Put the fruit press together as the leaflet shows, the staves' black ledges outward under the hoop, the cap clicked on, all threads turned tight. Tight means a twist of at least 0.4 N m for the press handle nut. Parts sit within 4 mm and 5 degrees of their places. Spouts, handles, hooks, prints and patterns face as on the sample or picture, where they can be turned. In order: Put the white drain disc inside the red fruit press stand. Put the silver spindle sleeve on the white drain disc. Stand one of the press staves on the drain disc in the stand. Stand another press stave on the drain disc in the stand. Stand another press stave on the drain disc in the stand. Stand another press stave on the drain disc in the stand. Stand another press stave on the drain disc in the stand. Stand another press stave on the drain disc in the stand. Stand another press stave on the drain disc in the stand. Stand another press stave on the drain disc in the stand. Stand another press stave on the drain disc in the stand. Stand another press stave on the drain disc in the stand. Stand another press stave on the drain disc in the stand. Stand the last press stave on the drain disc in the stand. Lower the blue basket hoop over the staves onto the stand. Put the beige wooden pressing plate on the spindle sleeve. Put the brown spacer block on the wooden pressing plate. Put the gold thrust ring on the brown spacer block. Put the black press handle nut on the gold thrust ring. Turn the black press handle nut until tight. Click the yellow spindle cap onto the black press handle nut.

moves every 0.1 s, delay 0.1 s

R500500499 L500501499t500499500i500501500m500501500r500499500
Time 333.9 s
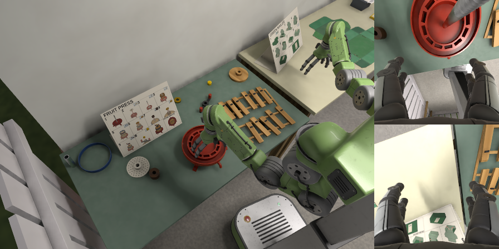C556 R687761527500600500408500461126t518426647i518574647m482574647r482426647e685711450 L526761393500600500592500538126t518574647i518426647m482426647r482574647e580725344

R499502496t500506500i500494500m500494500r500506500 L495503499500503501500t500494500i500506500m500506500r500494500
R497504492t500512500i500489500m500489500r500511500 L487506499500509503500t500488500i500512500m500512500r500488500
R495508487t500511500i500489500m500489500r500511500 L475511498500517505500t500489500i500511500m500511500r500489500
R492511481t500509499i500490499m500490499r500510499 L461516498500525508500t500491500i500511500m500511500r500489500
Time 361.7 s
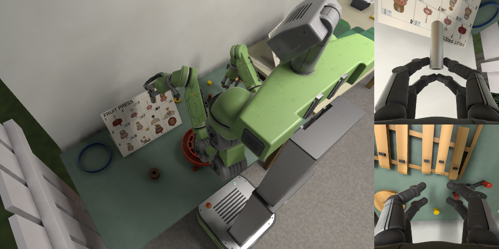C556 R568783506496600499422496437040t518472647i518528646m482528646r482472646e604746438 L461714440431562537453500412021t519518646i518481646m482495642r482506642e531735368

B439482531
B438482531
B439482530
B442483529
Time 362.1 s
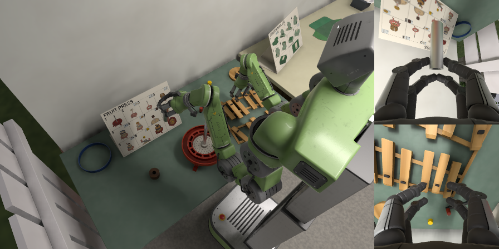C556 R578783488496600499428496430040t518472647i518528646m482528646r482472646e621745425 L478715413427562531461500408021t519518646i518481646m482495642r482506642e555735348

B448485526
B455487522
B465490517
B475493513
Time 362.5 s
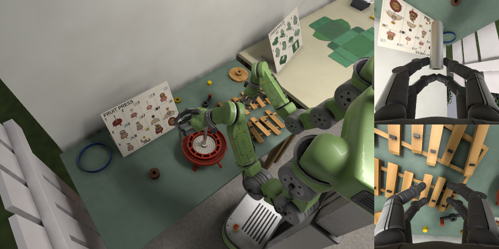C556 R589783474496600499434496425040t518472647i518528646m482528646r482472646e634745415 L495714392425561525468500405021t519518646i518481646m482495642r482506642e573735334

B486497507
hold
hold
hold
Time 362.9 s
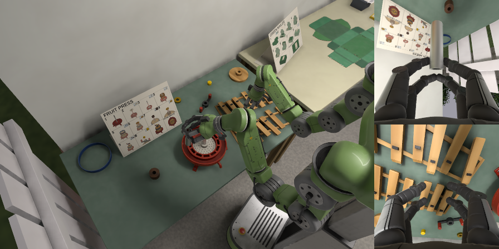C556 R591783472496600498435496424040t518472647i518528646m482528646r482472646e636745414 L499714387425561524470500405021t519518646i518481646m482495642r482506642e577735332

hold
hold
hold
hold
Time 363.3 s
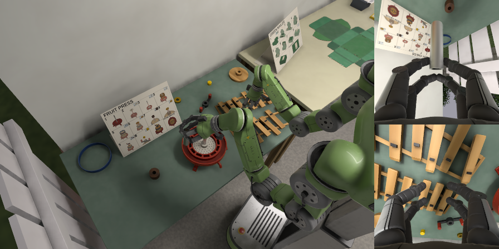C556 R590783472496600498435496424040t518472647i518528646m482528646r482472646e636746413 L498715388425562524470500405021t519518646i518481646m482495642r482506642e577735332

hold
hold
hold
L506499506500501500500
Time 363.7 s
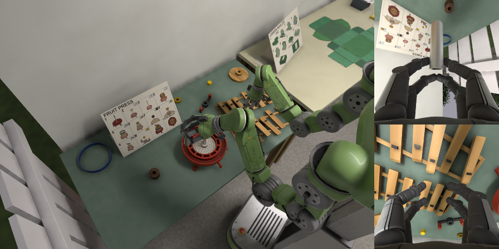C556 R591783472496600498435496424040t518472647i518528646m482528646r482472646e636745413 L498715387425562524470500405021t519518646i518481646m482495642r482506642e577735332

L514497515
L522495528500502500500
L529494538500504500500
L532493544500505500500
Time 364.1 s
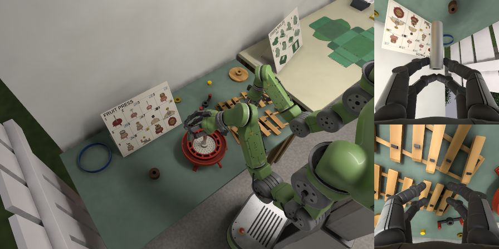C556 R591783472496600498435496424040t518472647i518528646m482528646r482472646e636746413 L505713397426562526467499406021t519518646i518481646m482495642r482506642e578733337

L532493545501505500500
L528494539501504500500
L523497530501503500500
L515502519
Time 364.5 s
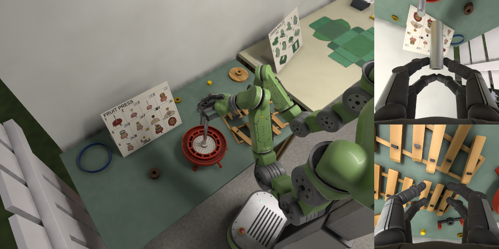C556 R591783472496600498435496424040t518472647i518528646m482528646r482472646e636745413 L518710415427561530462500408021t519518646i518481646m482495642r482506642e581729346

L508506509500502500500
L504505502
hold
L500501498
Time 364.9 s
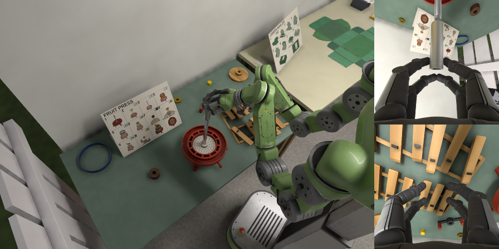C556 R591783472496600498435496424040t518472647i518528646m482528646r482472646e636746413 L521711419428561532460500408021t519518646i518481646m482495642r482506642e582729347

hold
hold
hold
L500504499500500499500
L499508498
